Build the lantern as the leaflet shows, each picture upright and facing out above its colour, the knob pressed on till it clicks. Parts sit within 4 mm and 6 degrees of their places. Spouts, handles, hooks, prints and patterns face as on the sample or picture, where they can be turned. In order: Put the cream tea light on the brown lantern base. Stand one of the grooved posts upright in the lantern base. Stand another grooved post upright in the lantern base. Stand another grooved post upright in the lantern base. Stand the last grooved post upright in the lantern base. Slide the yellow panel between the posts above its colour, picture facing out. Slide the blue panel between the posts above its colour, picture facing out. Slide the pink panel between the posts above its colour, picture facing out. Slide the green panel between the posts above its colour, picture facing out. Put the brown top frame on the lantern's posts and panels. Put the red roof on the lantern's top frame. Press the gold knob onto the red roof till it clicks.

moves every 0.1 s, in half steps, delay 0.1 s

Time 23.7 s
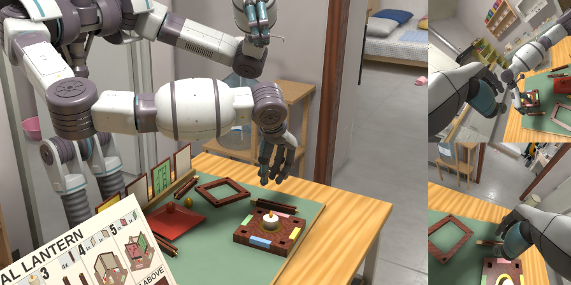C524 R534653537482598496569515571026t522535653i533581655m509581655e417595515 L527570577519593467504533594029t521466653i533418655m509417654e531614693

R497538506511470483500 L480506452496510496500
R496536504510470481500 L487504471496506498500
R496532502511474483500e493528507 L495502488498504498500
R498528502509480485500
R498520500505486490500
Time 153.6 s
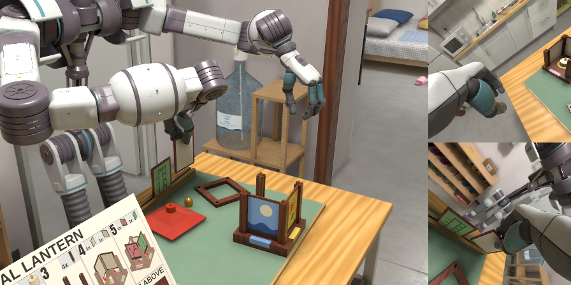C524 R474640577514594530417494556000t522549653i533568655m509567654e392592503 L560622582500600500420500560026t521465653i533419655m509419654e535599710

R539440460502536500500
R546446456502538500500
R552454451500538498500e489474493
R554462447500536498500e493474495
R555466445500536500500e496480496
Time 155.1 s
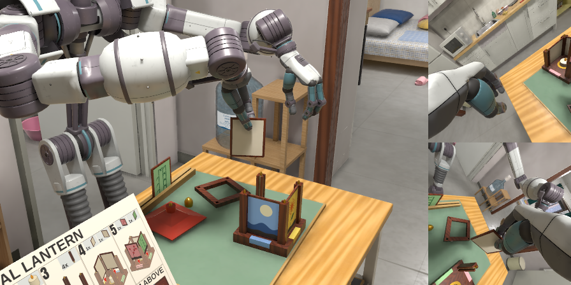C524 R519612535534594504507493600000t522549653i533568655m509567654e393576502 L560622582500600500420500560026t521465653i533419655m509419654e535598710

R560510447500536498500e519496506
R552512451498534498500e517496507
R543514462498528498500e512498505
R530516475498520498500
R519514484498512498500
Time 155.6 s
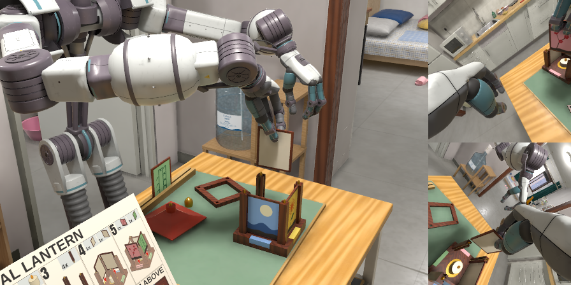C524 R534614521534594493538493592000t522549653i533568655m509567654e399575503 L560622582500600500420500560026t521465653i533419655m509419654e535598710

hold
R502502500500502498500
hold
hold
hold
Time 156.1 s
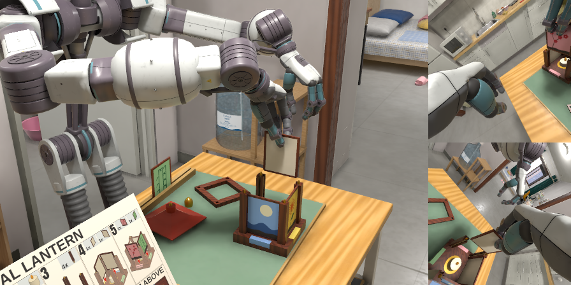C524 R536616519534594491543493590000t522549653i533568655m509567654e399576504 L560622582500600500420500560026t521465653i533419655m509419654e535599710

hold
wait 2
R498502500
R498504500498498500500
R500506500
R500510502
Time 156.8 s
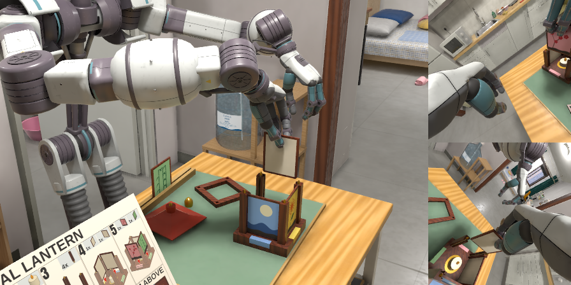C524 R536616519534593490542494590000t522549653i533568655m509567654e399576504 L560622582500600500420500560026t521465653i533419655m509419654e535598710

R500512502
R500514500
R500514500
R500512500
R500508500
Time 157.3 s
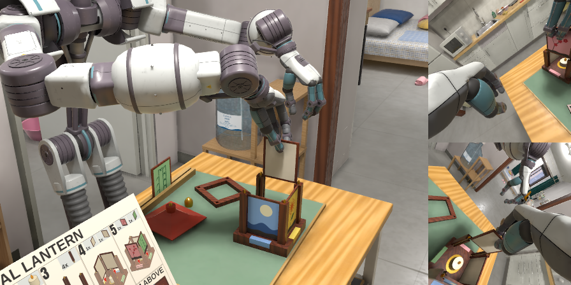C524 R536620519534593490542494590000t522549653i533568655m509567654e399578504 L560622582500600500420500560026t521465653i533419655m509419654e535598710

hold
hold
hold
R500506500500498502500
R500514500
R500532500
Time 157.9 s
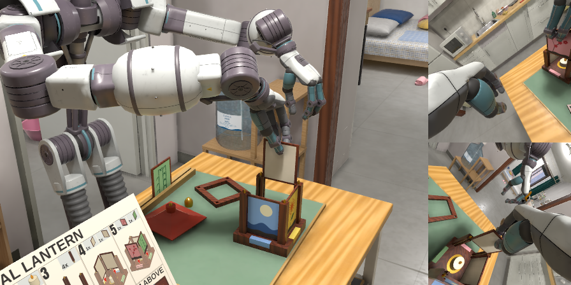C524 R536621519534594490542494591000t522549653i533568655m509567654e400578504 L559622582500600500420500560026t521465653i533419655m509419654e535598710

R500546500498500500500e498514500
R500558500e498518502
R500562500e498526504
R498566500e498532504
R500564500e498532504
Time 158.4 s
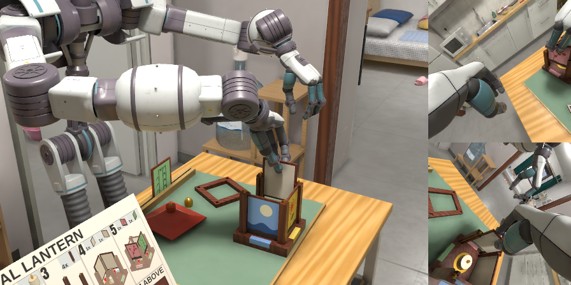C524 R536635519533594490542495591000t522549653i533568655m509567654e400583505 L560622582500600500420500560026t521465653i533419655m509419654e535598710

R500552500e500526504
R500538502e500518504
R500524502e500510502
R500512500
R500504500t503517494i498491496
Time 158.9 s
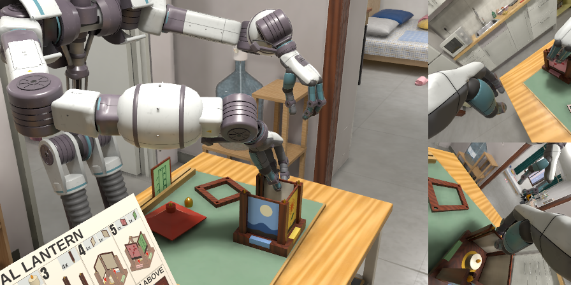C524 R536647519534594490542495591000t522549653i533568655m509567654e400589506 L560622582500600500420500560026t521465653i533419655m509419654e535598710

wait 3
Rt501508497i499495498m499496498
Rt501500500i500500501m500499500
Rt500499500i500501500m500501500
hold
Rt500500499i500501500m500501500
Rt500499500i500502500m500502500
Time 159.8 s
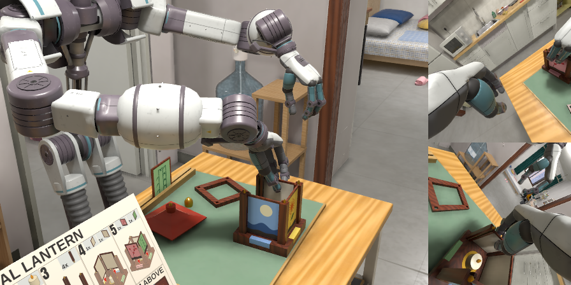C524 R536647519534594490542495591002t522546653i533569654m509569655e400590506 L560622582500600500420500560026t521465653i533419655m509419654e535598710

Rt500495500i500505500m500506500
Rt500494500i500506500m500507500
Rt500496500i500504500m500505500
hold
hold
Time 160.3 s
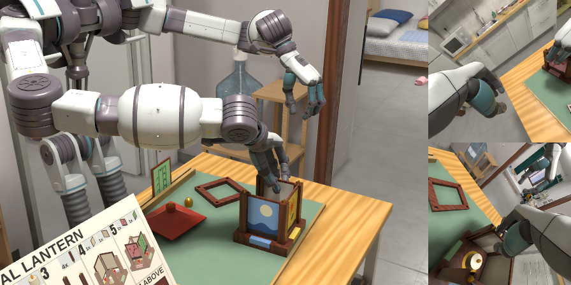C524 R536647519534594490542495591014t521541653i533575655m509576655e400590506 L560622582500600500420500560026t521465653i533419655m509419654e535598710

hold
R500494500
R500484500
R498468500500498500500i501500500
R494456503500492500500t500498500i501502500m500501500
R486444505500484500500
R477440508500478500500i500502500m500501500e500474496
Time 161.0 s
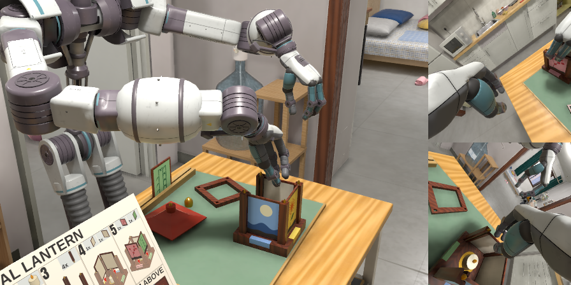C524 R535640519534594491539495592014t522541653i534575655m509576655e400587505 L560622582500600500420500560026t521465653i533419655m509419654e535598710

R465442515500470500500m500501500e493474495
R452448520500466502500e489480493
R440464525502464502500e481490490
R432474528502464502500e473494488
R428484530500462502500e471498490
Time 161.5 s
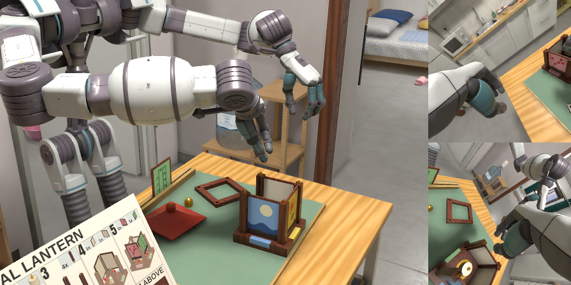C524 R525626524535593500513495599018t521539653i534577655m509577655e396582503 L560622582500600500420500560026t521465653i533419655m509419654e535599710

R426492531500462502500e471500490
R425502535500462502500e471504492
R425508533500462502500e471508492
R427510535502462502500e473506494
R425518533502462504500e473508494
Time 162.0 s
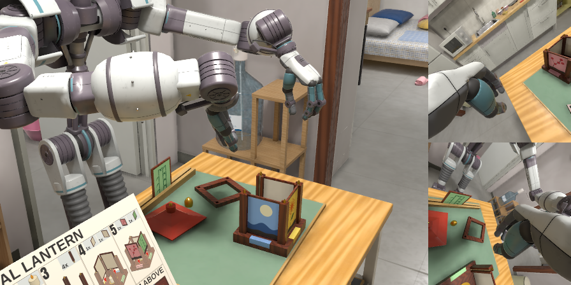C524 R505624533534593511478496597018t521539653i534577655m509577655e387582500 L560621582500600500420500560026t521465653i533419655m509419654e535598710

R427518533500462504500e475510494
R427518533500464502500e476510496
R429522534500462502500e478510496
R429524534500462502500e480510498
R429532534500462504500e482514498
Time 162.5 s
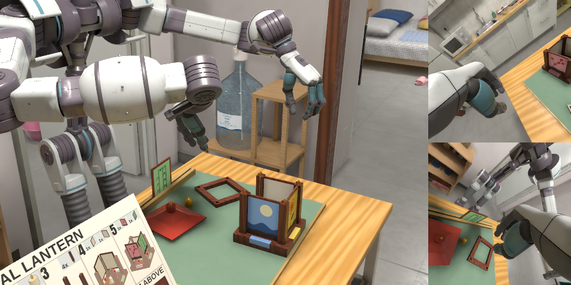C524 R484629542527594522446496584018t521539653i534577655m509577655e379585499 L560621582500600500420500560026t521465653i533419655m509419654e535598710

R431532532500462504500e482512500
R435536532502462502500e484514499
R438538529502464502500e486516501
R446540527500468502500e492516501
R458534522498472502500
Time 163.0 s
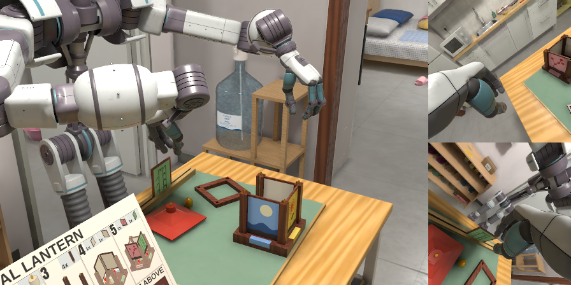C524 R466638551517594531421495561018t521539653i534577655m509577655e374589498 L560622582500600500420500560026t521465653i533419655m509419654e535598710

R471528515500480502500
R485518507500488502500
R492508503
hold
R500500500
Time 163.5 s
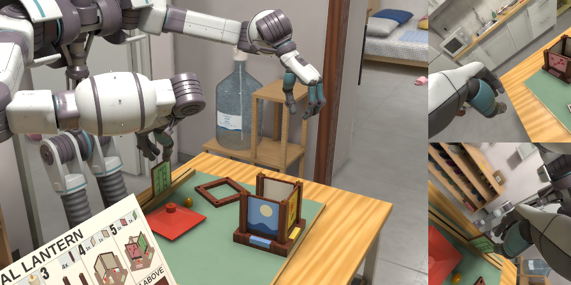C524 R458644555511594532412494547018t521539653i534577655m509577655e373591498 L560622582500600500420500560026t521465653i533419655m509419654e535598710

hold
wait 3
R500506500
R500516502
R502526502500498500500
R502532502
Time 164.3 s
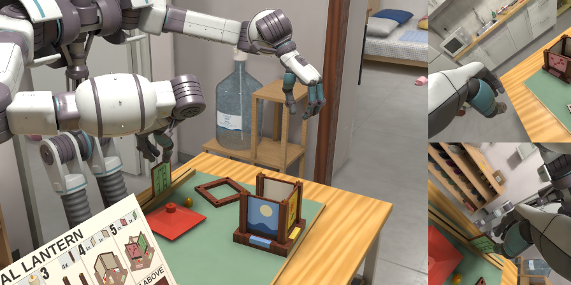C524 R458645555511594532412494547018t521539653i534577655m509577655e373592499 L560622582500600500420500560026t521465653i533419655m509419654e535598710

R500530502
R500526500
R500516500
R500510500
hold
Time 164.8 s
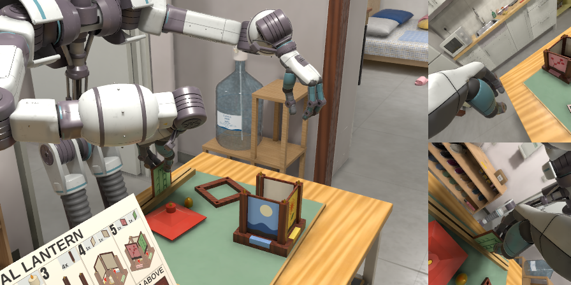C524 R459653555511594533412494546018t521539653i534577655m509577655e374595499 L560622582500600500420500560026t521465653i533419655m509419654e535598710

hold
Rt500501500i500498500m500498500
Rt500505500i500495500m500495500
Rm500495500
Ri500495500m500494500
Rt500504500i500495500m500494500
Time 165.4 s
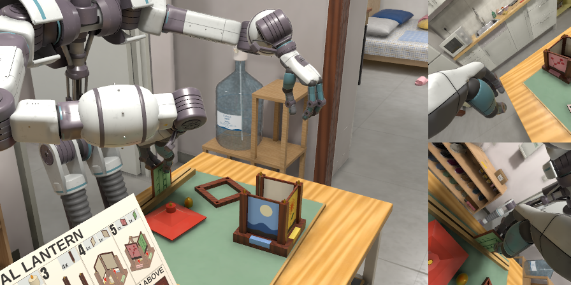C524 R459653555511594532412494547010t521542653i534573655m509573655e374596499 L560622582500600500420500560026t521465653i533419655m509419654e535598710

Rt500504500i500495500m500494500
Rt500504500i500495500m500494500
Rt499500500m500499500
Rt500506498i499497499m500497498
R500502500t501513495i498495497m499495496
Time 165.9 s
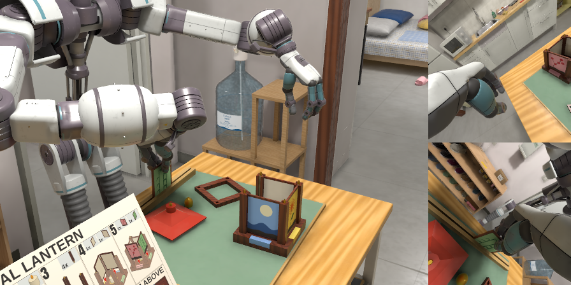C524 R459653555511594532412494546001t521545654i534567655m509567655e374595499 L560622582500600500420500560026t521465653i533419655m509419654e535598710

Rt502518493i498494496m499492495
hold
Rt502516495i499492498
Rm499491496
hold
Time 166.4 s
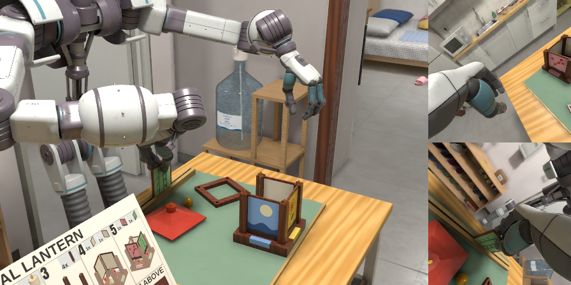C524 R459653555511594532412494546000t521548652i533567654m509567654e374596499 L560622582500600500420500560026t521465653i533419655m509419654e535598710

R500498500
R500494500e500490498
R500488500
R502476498500504500500
R502468498500508500500
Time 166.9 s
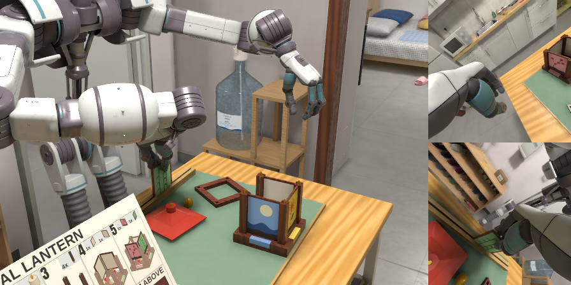C524 R459652555511594532412494547000t521547653i534567655m509566654e374594499 L560622582500600500420500560026t521465653i533419655m509419654e535598710

R504460498500514500500
R506460497500522500500
R507464493500530500500
R509468491502536500500e465482493
R513470489502538498500
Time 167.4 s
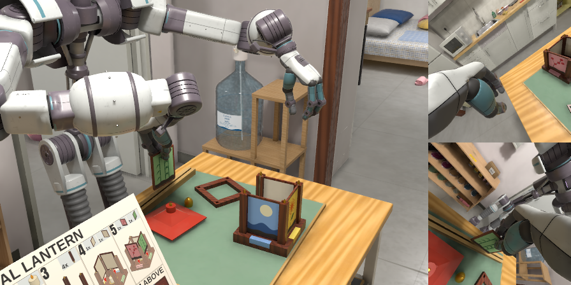C524 R460642554516594530421494561000t521547653i534566655m509566654e370591498 L560622582500600500420500560026t521465653i533419655m509419654e535598710

R515472489500538498500
R517476486500536500500
R521476486500536500500
R523476486500538500500e474486496
R523478486502538498500e472484496
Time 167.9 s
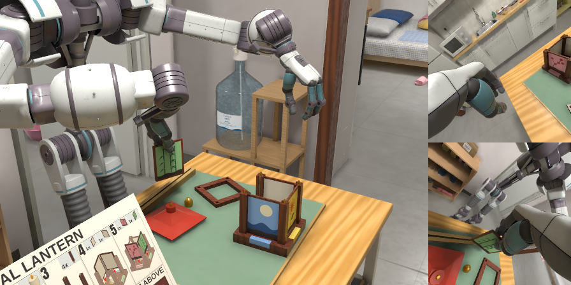C524 R465635551525594522447495585000t521547653i534566655m509566654e362587497 L560622582500600500420500560026t521465653i533419655m509419654e535598710

R521480484502538498500
R521480484500536498500
R525482484500536498500
R527482484500538498500m499492496
R527482484500538500500
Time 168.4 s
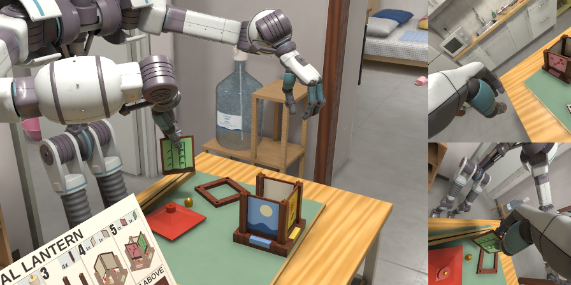C524 R472629546532594511480495598000t521547653i534566655m509566654e356584496 L559622582500600500420500560026t521465653i533419655m509419654e535598710

R525482484500538498500e482484498
R525484484500536498500e482484498
R525486484500536498500e486488499
R527484484500538498500e488488501
R527486484500538498500e490486499
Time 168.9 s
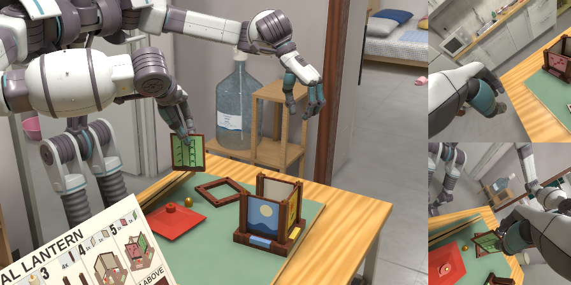C524 R479625541534594499515496599000t521547653i534566655m509566654e352581496 L560622582500600500420500560026t521465653i533419655m509419654e535598710

R527488484500536498500e494486499
R527490484500536500500
R529486483500538498500
R527488486500536498500
R515494491500522498500
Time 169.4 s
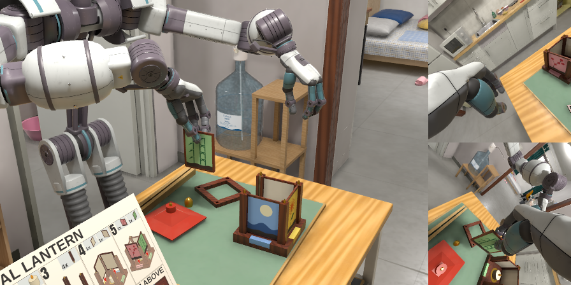C524 R487621536532594487549495587000t521547653i534566655m509566654e351577495 L560621582500600500420500560026t521465653i533419655m509419654e535598710

hold
hold
hold
R513494493500516500500
R527490486500532500500
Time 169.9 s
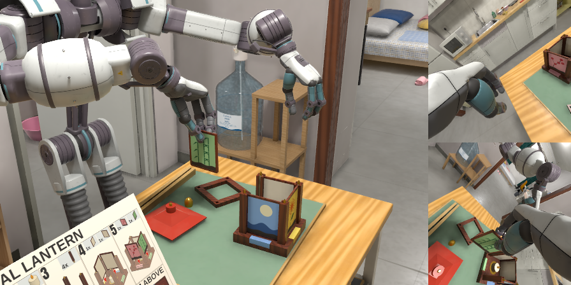C524 R489620535531594484557495582000t521547653i534566655m509566654e351576495 L560622582500600500420500560026t521465653i533419655m509419654e535599710

R531488483500536500500
R531490483498536500500e518480498
R530490481498538500500i498492496m499493497e522480500
R530488481500538498500e524484500
R530490481500538498500
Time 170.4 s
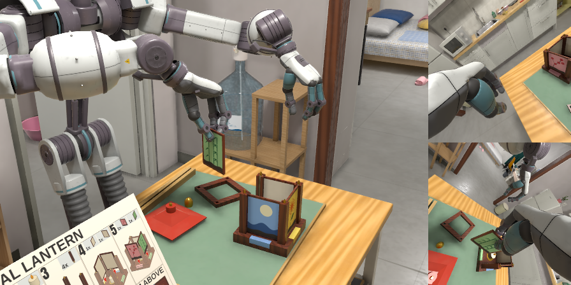C524 R496618530524594475580496560000t521547653i534566655m509566654e356572495 L560622582500600500420500560026t521465653i533419655m509419654e535598710

R531494483500538500500
R532490481498538500500
R532492481498538500500
R532496481498538498500
R532494481498538498500
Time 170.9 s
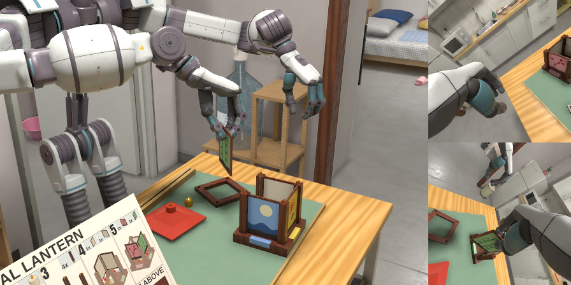C524 R504615524514594468596496528000t521547653i534566654m509567655e365570495 L560622582500600500420500560026t521465653i533419655m509419654e535598710

R532494481498538500500
R532496481500538500500e553490509
R532500481498538500500
R532500479498538500500
R531506483498538500500
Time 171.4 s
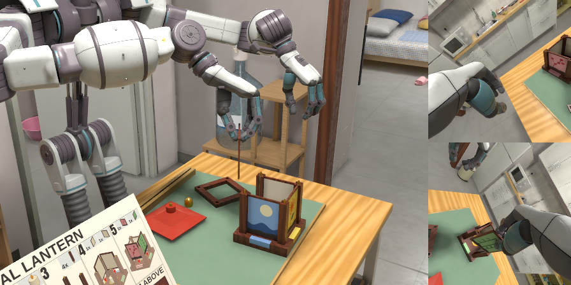C524 R512614519502594465600495493000t521547653i534566654m509567655e378569497 L560621582500600500420500560026t521465653i533419655m509419654e535598710

R529506483498538500500
R527508484498534500500
R521510486498528500500e543496512
R513508491498520500500
R508502495498512500500
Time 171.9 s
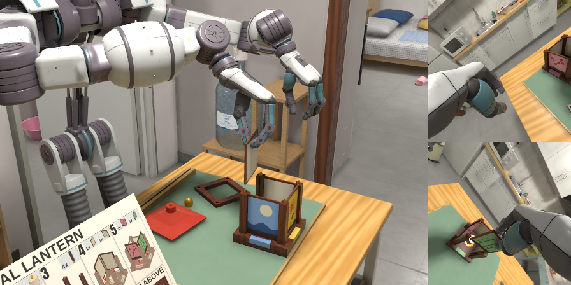C524 R519616514491594466592495462000t521547653i534566654m509567655e392570501 L560622582500600500420500560026t521465653i533419655m509419654e535598710

hold
hold
hold
hold
hold
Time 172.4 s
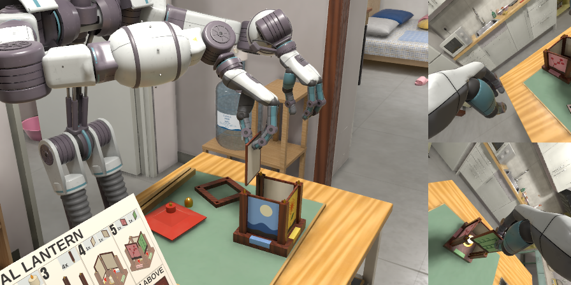C524 R520616514489593466590495457000t521547653i534566654m509567655e394569502 L560622582500600500420500560026t521465653i533419655m509419654e535598710

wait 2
R502502500
R502502500500502500500
R502504500
R502506500498504500500
R500510500
R500512502
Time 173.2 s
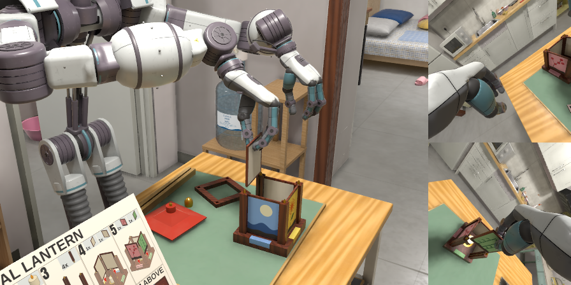C524 R520617513488593466589495455000t521547653i534566654m509567655e395570502 L560622582500600500420500560026t521465653i533419655m509419654e535598710

R500514500
R500514500
R500510498
R500506500
R500504500
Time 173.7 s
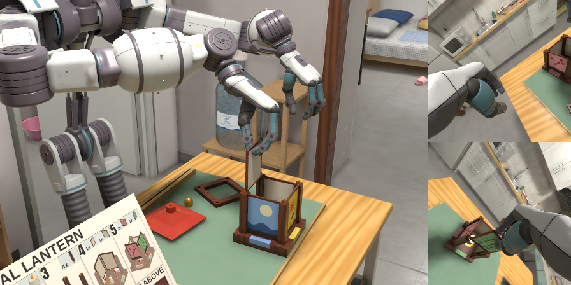C524 R520620514488593465589494455000t521547653i534566654m509567655e396572502 L560622582500600500420500560026t521465653i533419655m509419654e535598710

hold
hold
hold
R500506500
R498514500
R498532500
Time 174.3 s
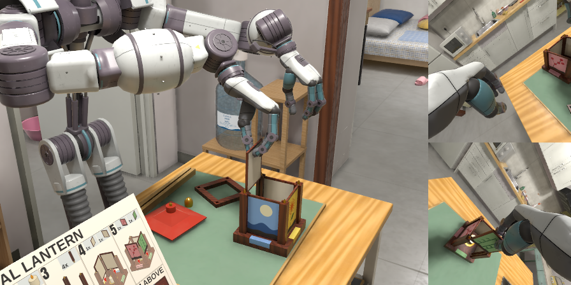C524 R520621514488593465589494455000t521547653i534566654m509567655e396572502 L560622582500600500420500560026t521465653i533419655m509419654e535598710

R498546500e498518500
R500558500e498522500
R500562500e500526502
R500566500e500532502
R500562500e500530502
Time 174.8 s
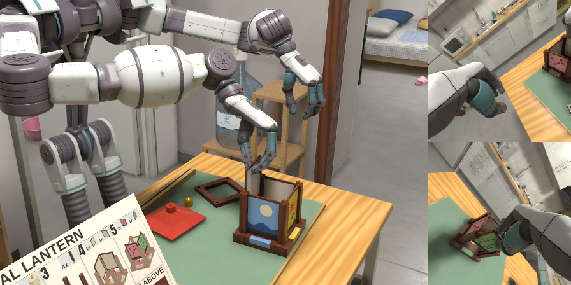C524 R520634514488593465589495455000t521547653i534566654m509567655e396578502 L560622582500600500420500560026t521465653i533419655m509419654e535598710

R498554500e500526502
R500540500e500518502
R500524500
R500514502
hold
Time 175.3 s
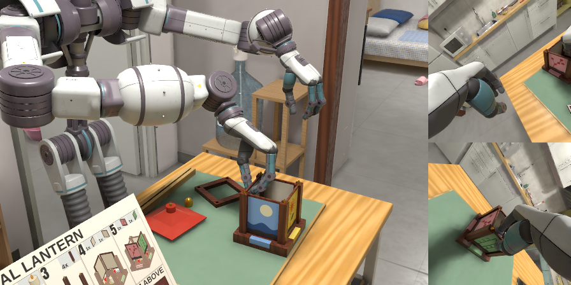C524 R520647513488593465589495455000t521547653i534566654m509567655e396584503 L560621582500600500420500560026t521465653i533419655m509419654e535598710

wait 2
Rt501508497i499496499m500496498
Rt501500500i500500501m500499500
Rt500499500i500501500m500501500
hold
Rt500499500i500501499m500501500
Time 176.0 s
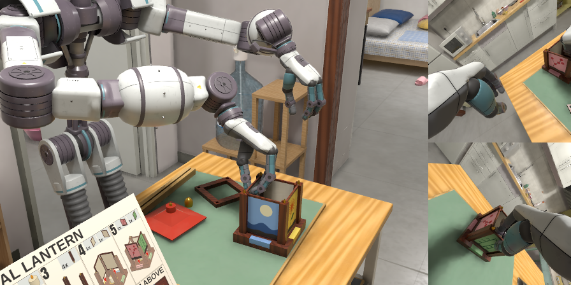C524 R520647514488593465589494455002t521546653i534568655m509568655e396584503 L560622582500600500420500560026t521465653i533419655m509419654e535599710

Ri500501500m500501500
Rt500495500i500506500m500506500
Rt500494500i500506500m500507500
Rt500496500
Rt500499500
hold
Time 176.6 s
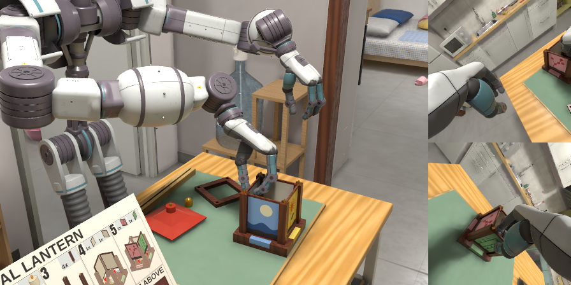C524 R520647514488593465589494455014t521540653i534574654m509575655e396584503 L560622582500600500420500560026t521465653i533419655m509419654e535598710

hold
hold
R500494500
R500484500
R498468500500502498500
R496454504502504498500t500498500i500503500m500502499
